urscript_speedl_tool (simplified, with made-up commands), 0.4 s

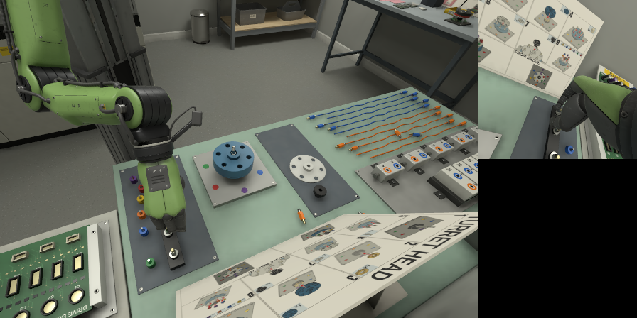R -92 427 223, 6 100 2, 23 0 -97, 8, tips 15 30 124, 15 64 125, 6 43 73, -10 40 66. Base. Camera 1365, 4 74 67, 100 -5 0

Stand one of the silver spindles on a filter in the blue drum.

speedl(in_tool([-0.053, 0.088, 0.043, 0.00, -0.12, 0.07]), a=5)
rq_move(234)
set_thumb([0.000, 0.000, 0.000])
set_index([0.000, 0.000, 0.000])
set_middle([0.001, 0.002, 0.004])
set_ring([0.000, 0.000, 0.000])
set_base([0.000, 0.000, 0.000])
